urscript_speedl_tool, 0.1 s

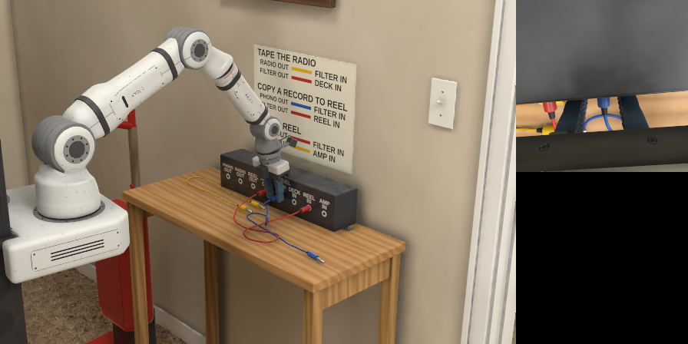R 52 827 2129, 13 98 12, 67 0 -74, 32. Camera 879, 0 33 94, 100 0 0

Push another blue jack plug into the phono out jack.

speedl(in_tool([0.002, 0.001, -0.052, 0.00, 0.00, 0.00]), a=5)
rq_move(180)
